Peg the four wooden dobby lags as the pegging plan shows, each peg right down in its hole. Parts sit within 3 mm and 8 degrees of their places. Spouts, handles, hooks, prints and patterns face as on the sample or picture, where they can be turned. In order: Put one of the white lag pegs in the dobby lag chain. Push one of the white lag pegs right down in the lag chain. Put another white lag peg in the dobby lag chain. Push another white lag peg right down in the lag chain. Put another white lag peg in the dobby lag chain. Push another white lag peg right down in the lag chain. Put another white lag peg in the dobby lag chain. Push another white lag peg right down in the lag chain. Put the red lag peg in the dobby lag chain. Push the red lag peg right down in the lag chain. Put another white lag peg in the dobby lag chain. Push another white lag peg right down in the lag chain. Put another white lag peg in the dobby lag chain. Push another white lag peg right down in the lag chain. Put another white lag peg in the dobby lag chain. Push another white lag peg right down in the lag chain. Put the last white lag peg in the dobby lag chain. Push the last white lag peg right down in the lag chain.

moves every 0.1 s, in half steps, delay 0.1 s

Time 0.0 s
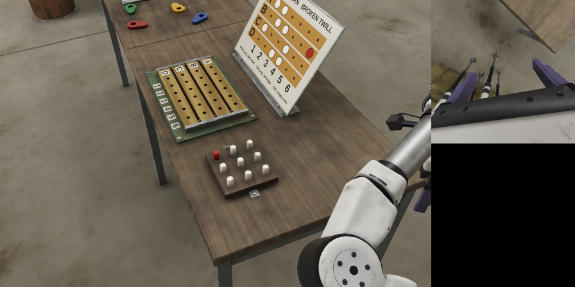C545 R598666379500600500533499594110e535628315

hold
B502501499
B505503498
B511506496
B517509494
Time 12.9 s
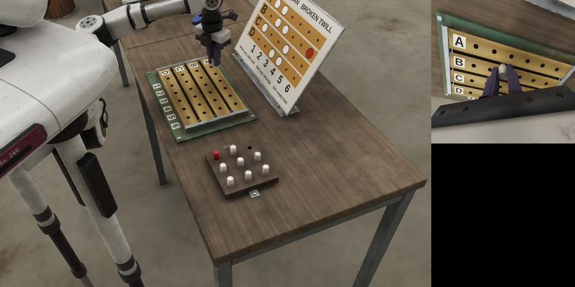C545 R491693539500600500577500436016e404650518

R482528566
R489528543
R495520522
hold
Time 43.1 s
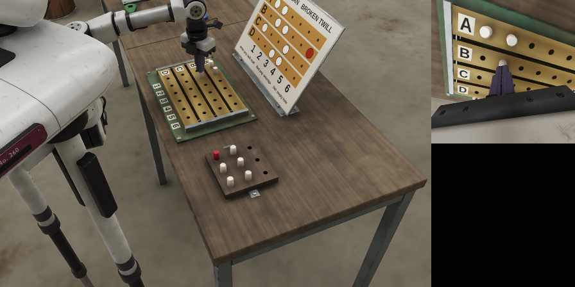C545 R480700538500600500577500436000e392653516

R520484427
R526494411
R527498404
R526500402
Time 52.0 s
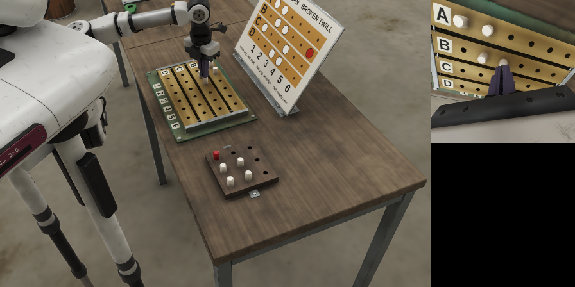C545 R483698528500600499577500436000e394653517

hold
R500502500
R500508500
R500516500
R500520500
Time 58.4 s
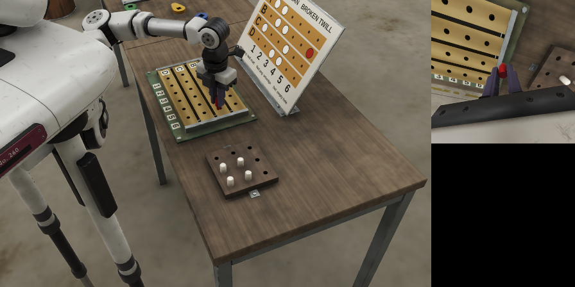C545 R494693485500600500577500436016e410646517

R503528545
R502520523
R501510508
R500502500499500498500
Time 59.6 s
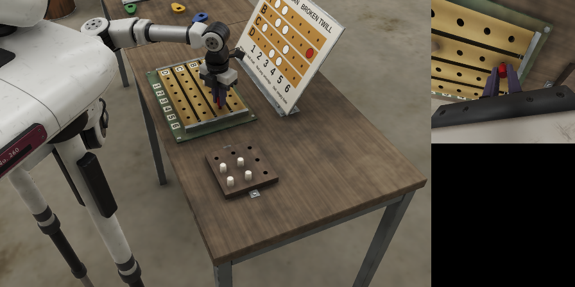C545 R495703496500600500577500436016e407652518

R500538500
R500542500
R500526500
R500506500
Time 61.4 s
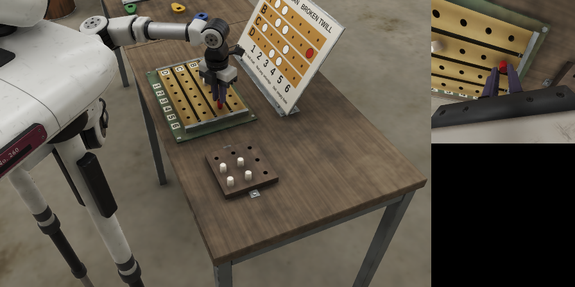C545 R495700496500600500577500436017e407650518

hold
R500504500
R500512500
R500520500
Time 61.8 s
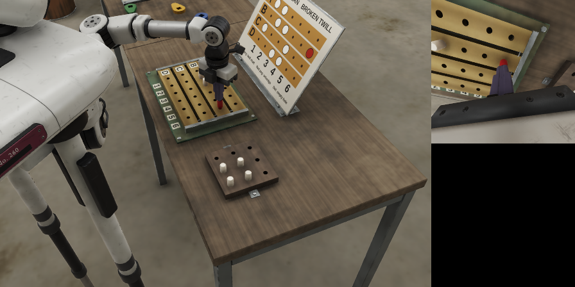C545 R495698496500600500577501436000e407649518

R500522500
R500528500
R500538500e497526503
R498546501
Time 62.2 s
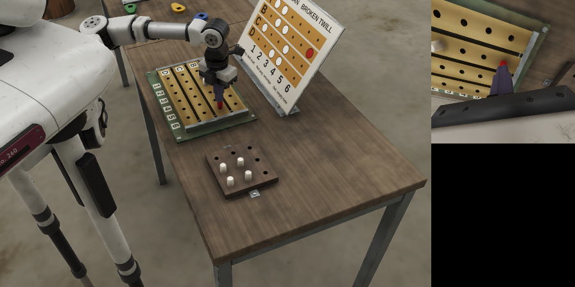C545 R495699496501600501577500436000e407650518

R498552501
R498550501
R498548501
R498536501
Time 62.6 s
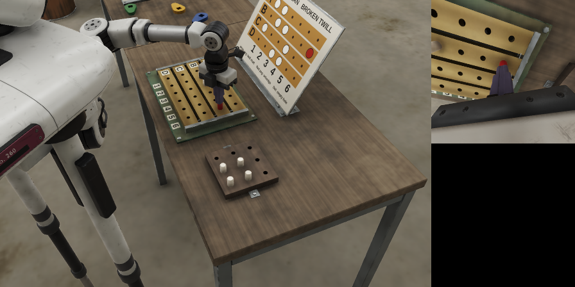C545 R495701496501600501577500436000e407652518

R498516501
R498504501
hold
hold
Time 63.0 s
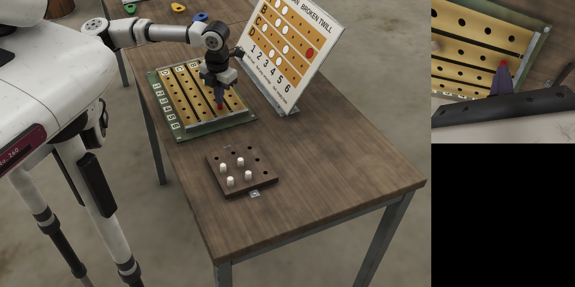C545 R495701496500600500577500436000e407652518

R500490500
R501478493
R505472473
R512474449500500500533
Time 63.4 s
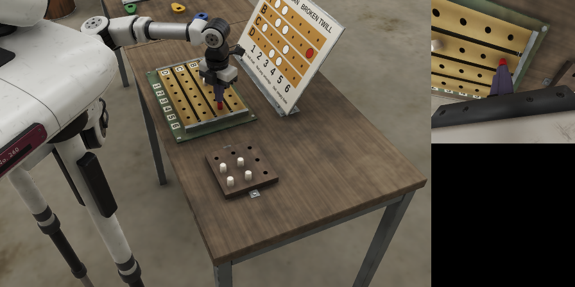C545 R495699495500600500577500436000e408651518

R519482426
R521494411
R522500404
R521500402
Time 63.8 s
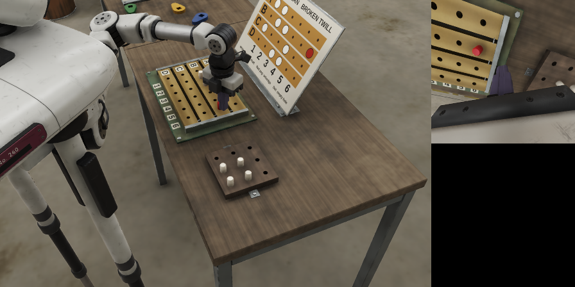C545 R499695478500600500577501436000e416647517

R521500402
R521500402
R523500401
R522502404
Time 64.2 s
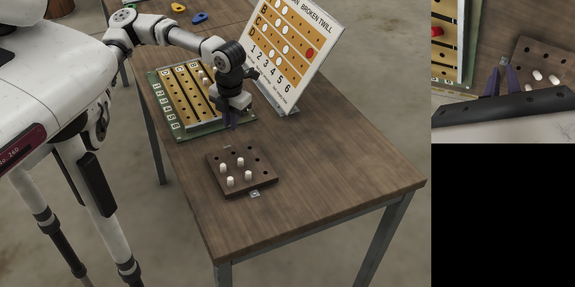C545 R503695460500600500577501436014e431644515

R520512409
R519524417
R515538441
R508548465
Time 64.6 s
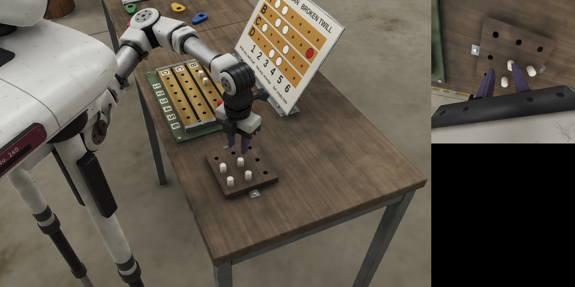C545 R508699438500600500577501436033e448642509

R504546485
R502538495
R500522500
hold
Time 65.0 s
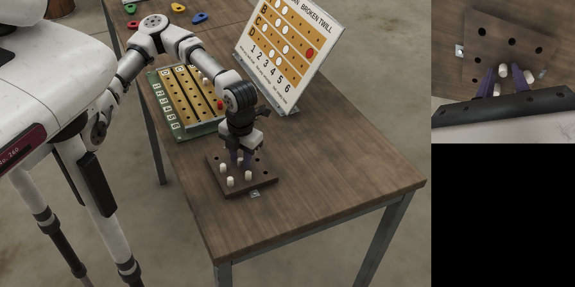C545 R508708435500600500577500436033e453646507

hold
hold
R500500500500500500467
hold
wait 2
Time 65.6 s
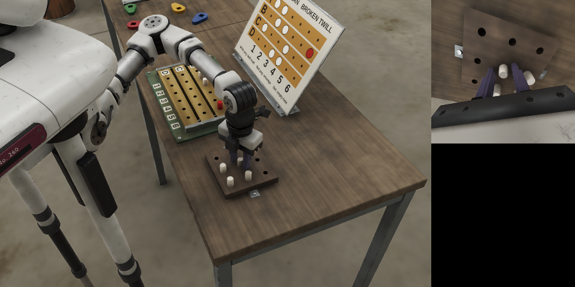C545 R508708435500600500577500436026e452646507

hold
hold
R500492500
R500478500
R499464503
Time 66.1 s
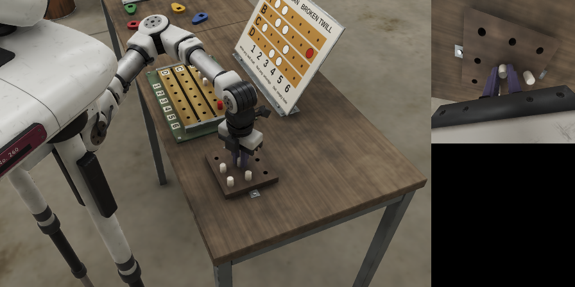C545 R508707435500600500577500436016e452646507

R498450505
R494446516
R486450533
R477460555
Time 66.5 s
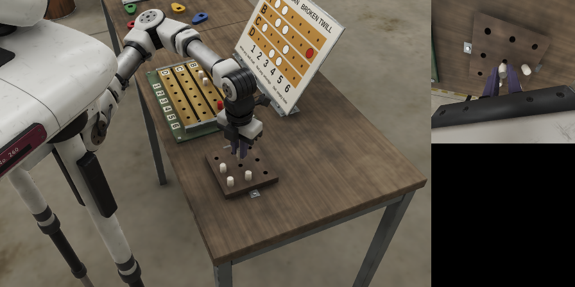C545 R508699436500600500577500436016e450642507

R467474577
R460486591
R458496596
R458500596
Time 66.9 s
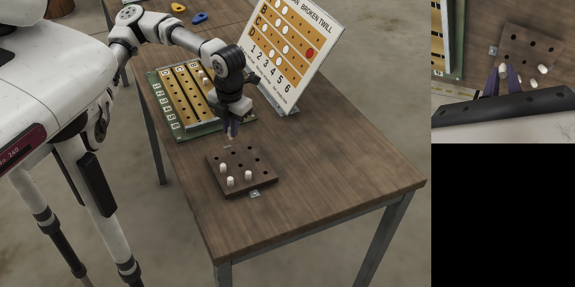C545 R501692452500600500577500436016e434641513

R458502596
R458502596
R460500595
R460500595
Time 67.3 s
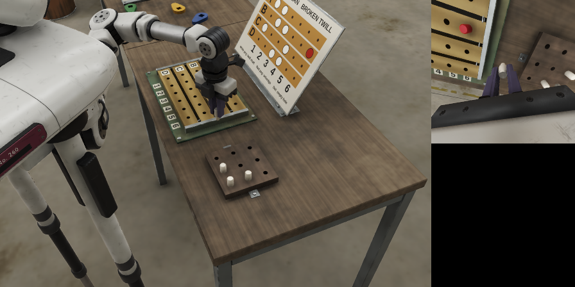C545 R494692470500600500577500436016e414646517

R458500596e417490492
R458502596500500500500e422484487
R460500595e433498489
R460500595e445510490
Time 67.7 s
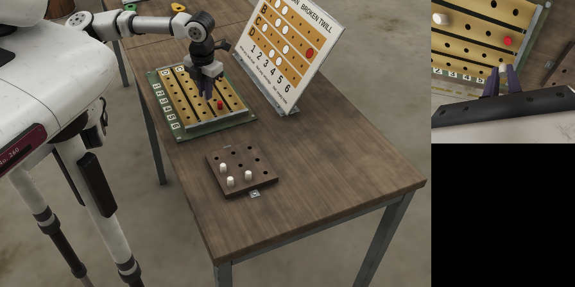C545 R484692494500600500577500436016e397646516

R458502596
R458500596
R460500595
R460500595
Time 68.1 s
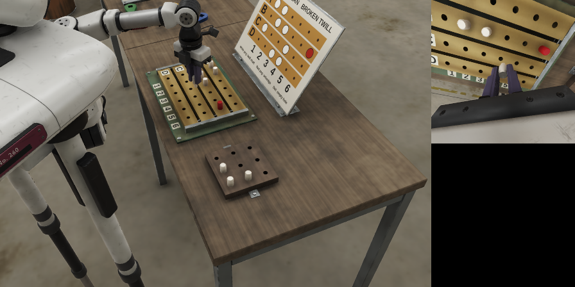C545 R475692514500600499577500436016e385648514

R460502595
R462508590
R465520582
R474526563
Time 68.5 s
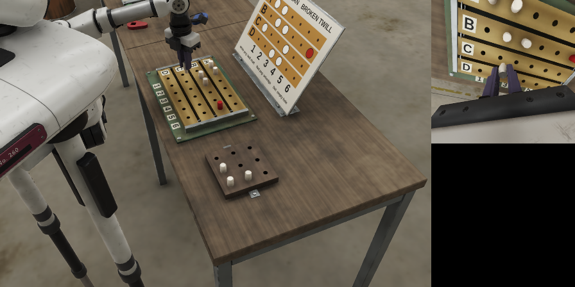C545 R467692534500600500577500436016e380650513

R483528541
R492520521
R497510508
hold
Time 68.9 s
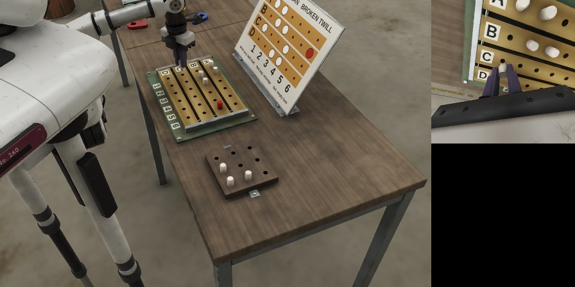C545 R463698544500600500577500436016e379653512

hold
hold
R499512498
R499524498
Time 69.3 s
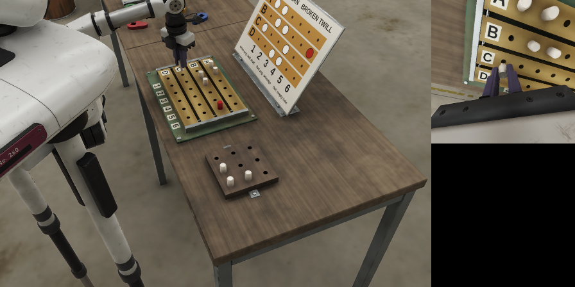C545 R463698544500600500577500436016e379653512

R502526499
R502520499
R502522499
R500528500
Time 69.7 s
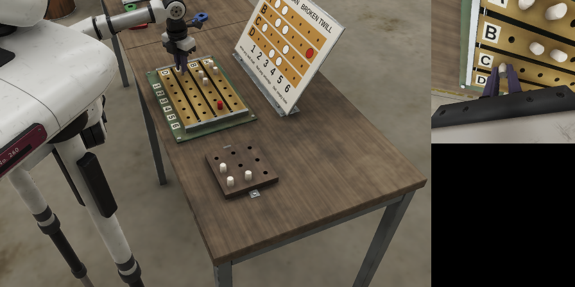C545 R463703544500600500577500436016e378655512

R500540500
R500542500
R500528500
R498510501
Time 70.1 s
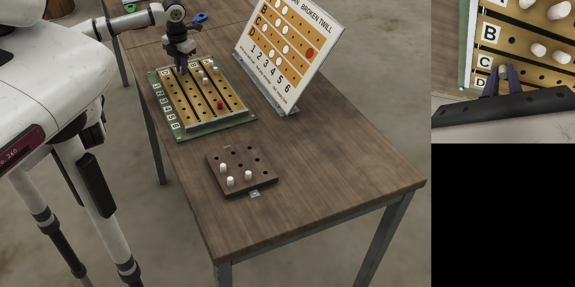C545 R463705544500600501577501436017e378657512

R500504500
hold
hold
R500504500500500500510
R500504500500500500508
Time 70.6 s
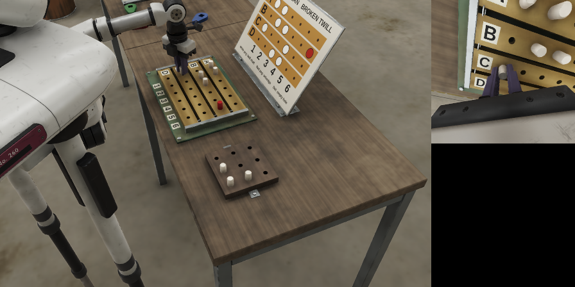C545 R463705544500600500577500436016e378657512

hold
hold
R497484499
R497454499
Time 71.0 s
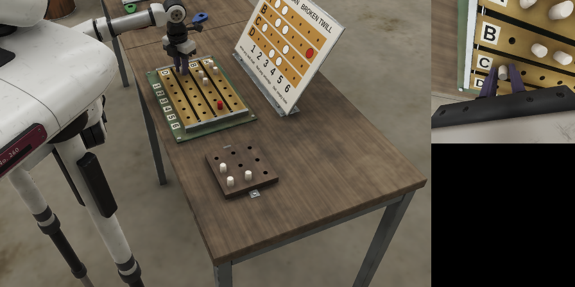C545 R463706544500600500577500436024e378657512

R498450501500500500476
R500472500
hold
hold
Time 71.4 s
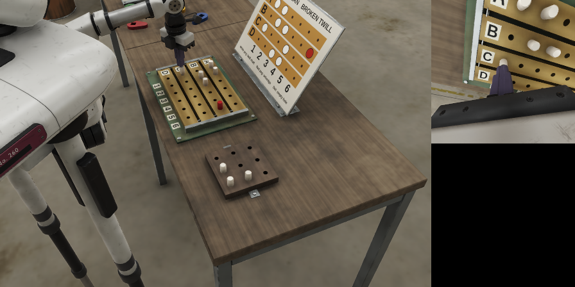C545 R463698544500600500577500436000e378653512

R500504500
R500512500
R500522500
R498528501
R498536501
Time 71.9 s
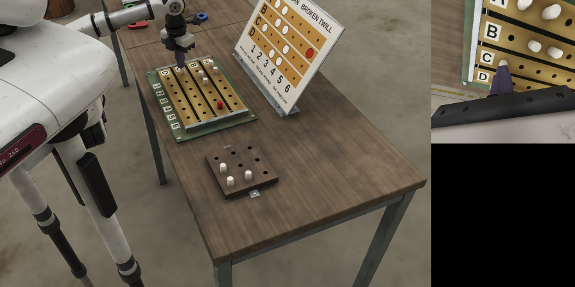C545 R463699544500600500577500436000e378654512

R500550500
R500556500
R500552500
R498534501
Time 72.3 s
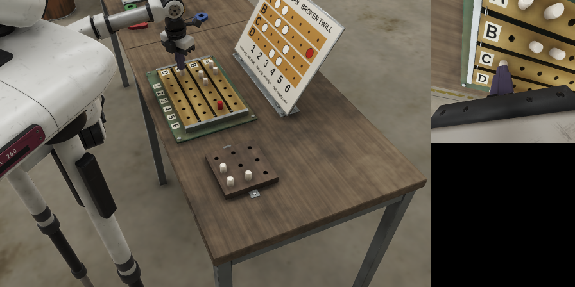C545 R463701544501600502577500436000e378655512

R498514501
R500504500
R500502500
hold
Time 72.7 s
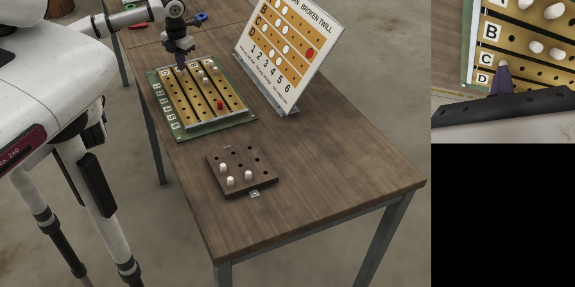C545 R463701544500600500577500436000e378654512

hold
R500490500
R502478495
R511470475
R521472451500500500533
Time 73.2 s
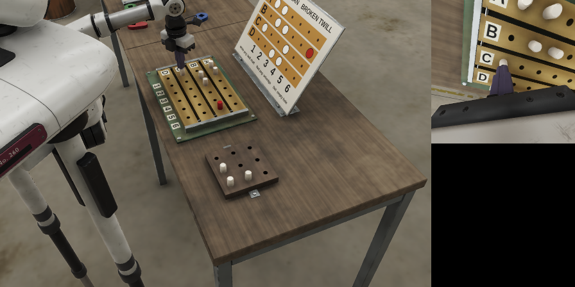C545 R463699544500600500577500436000e378653512

R531484429
R537494413
R540500405
R542500404
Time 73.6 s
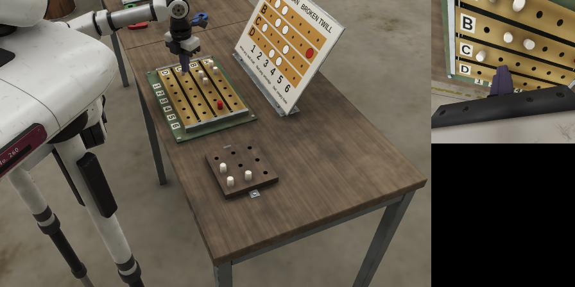C545 R468695532500600501577500436000e380651513

R542500404
R541500402e541498512
R540500405
R540500405
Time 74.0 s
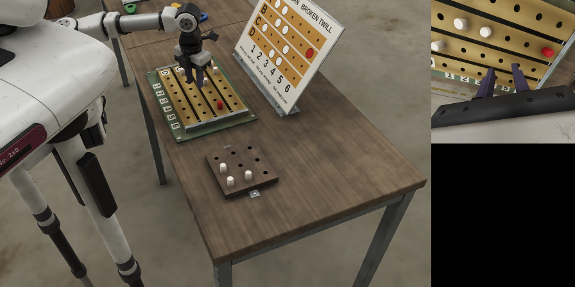C545 R476695511500600501577500436033e387649515

R540500405
R542500404
R542500404
R542500404
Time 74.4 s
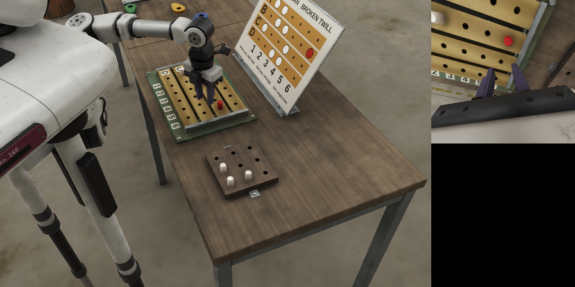C545 R485695491500600501577500436033e400646517

R540500405
R540500405
R540500405
R542500404
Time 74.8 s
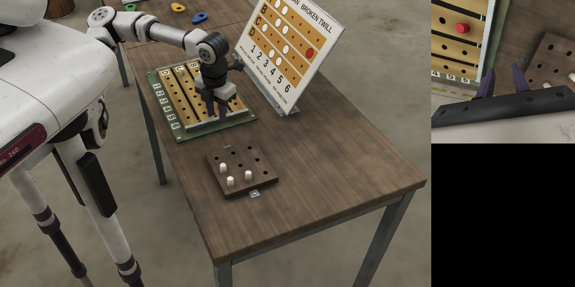C545 R494695467500600500577500436033e418643517

R542500404
R542500404
R542500404
R541502407
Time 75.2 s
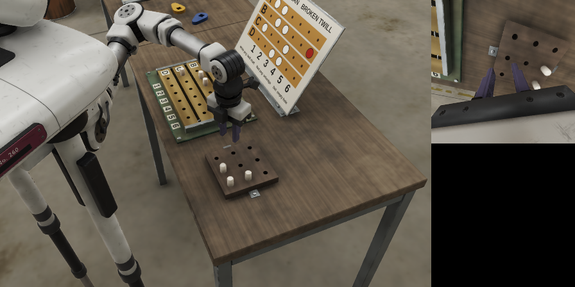C545 R503695447500600500577500436033e439639511

R539512412
R534524421
R523538445
R514548467
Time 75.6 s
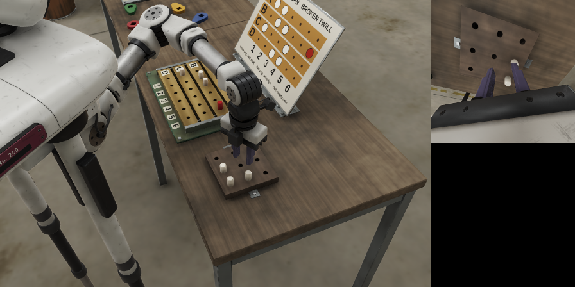C545 R510697429500600500577500436033e458638502

R507546486
R503538497
R500522500
hold
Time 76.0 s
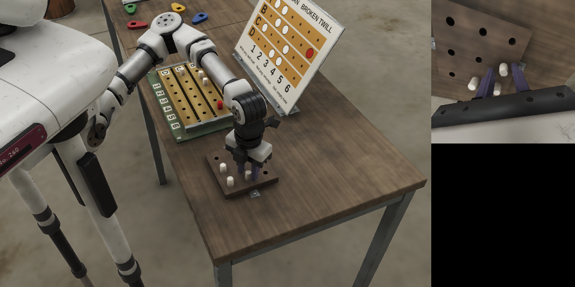C545 R513707423500600500577500436033e463642499

hold
hold
R500500500500500500467
hold
hold
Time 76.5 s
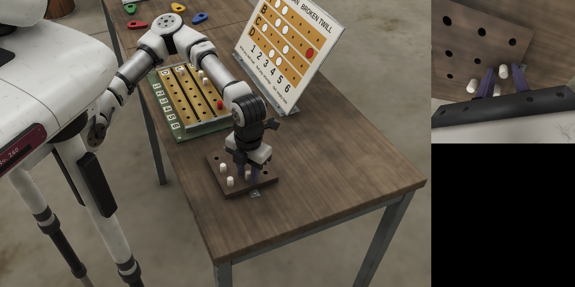C545 R513708423500600500577500436033e463642500

hold
hold
hold
R500492500
R500478500
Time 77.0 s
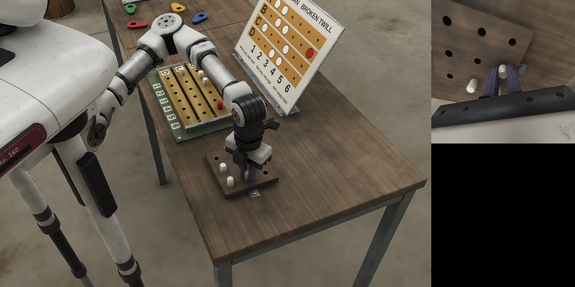C545 R513708423500600500577500436016e463642500

R499462503
R497450503
R494446516
R486450533
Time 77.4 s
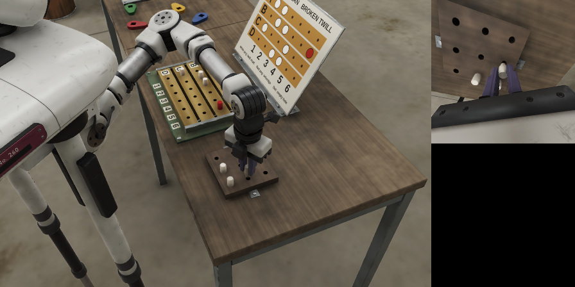C545 R513702423500600500577500436016e462639500

R477460555
R465474577
R459486593
R456496597
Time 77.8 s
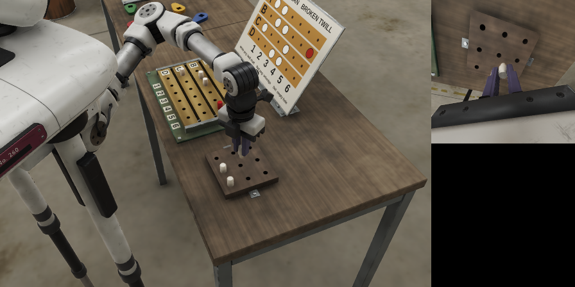C545 R508692435500600500577499436016e450636506

R458500596
R458502596
R457502599
R457502599
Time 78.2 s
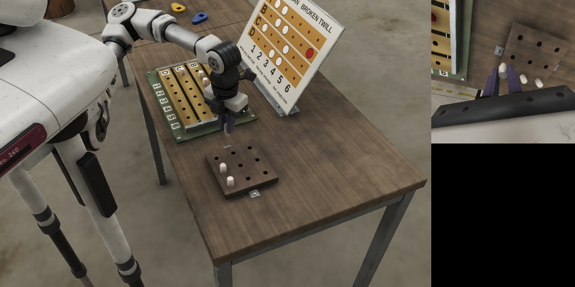C545 R499692456500600499577499436016e429640514

R457502599
R458500596
R458500596
R456502597
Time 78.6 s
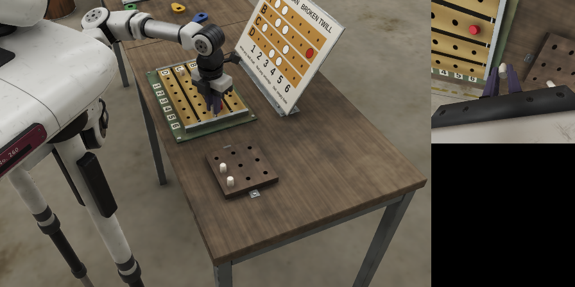C545 R491692474500600499577499436016e409644517

R457502599
R457500599
R460508591
R464520580
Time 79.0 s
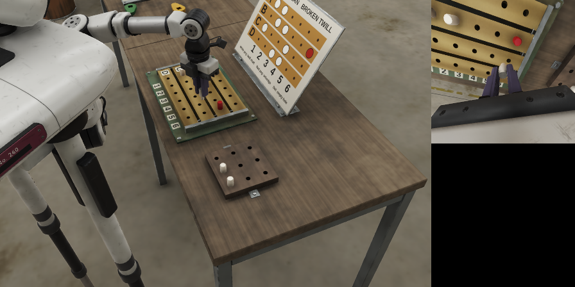C545 R481692498500600500577500436016e393648516

R474528563
R483528541
R492520521
R497508508
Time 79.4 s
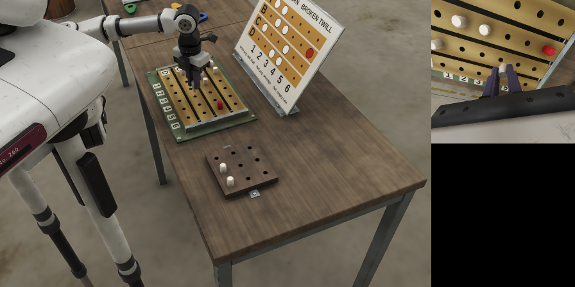C545 R475697512500600500577500436016e385653515

hold
hold
R501512497
R501524497
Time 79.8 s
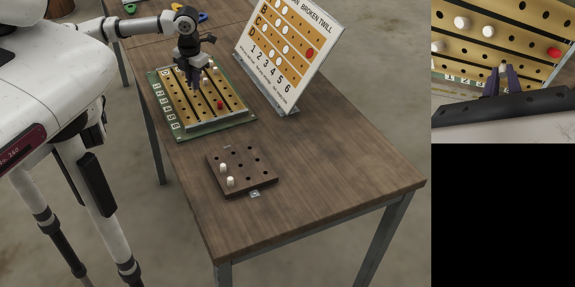C545 R475698513500600500577500436016e385653514

R502526499
R500522500
R500522500
R500528500
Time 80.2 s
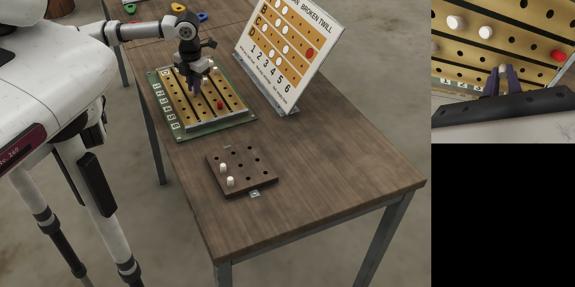C545 R475703513500600500577500436016e384655515

R500540500
R500540500
R500526500
R500508500
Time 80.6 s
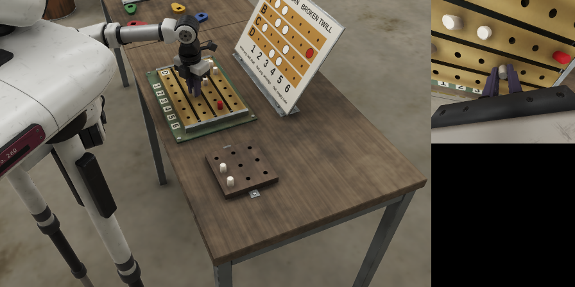C545 R475705513501600501577500436017e384657515

R500502500
hold
hold
R500502500500500500510
R500502500500500500508
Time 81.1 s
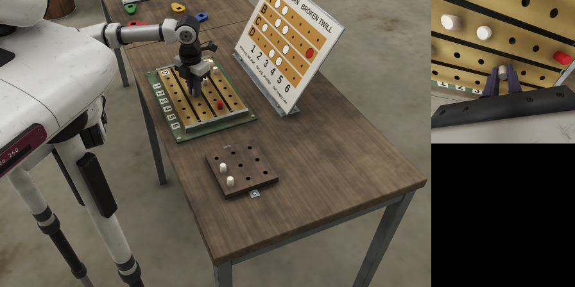C545 R475705513500600500577500436016e384657515

hold
hold
R497484499
R497454499
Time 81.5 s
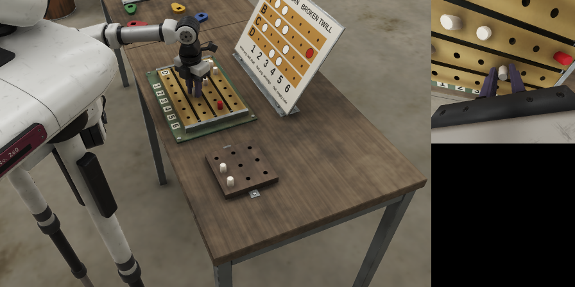C545 R475706513500600500577500436024e384657515

R497448499500500500476
R500472500
hold
hold
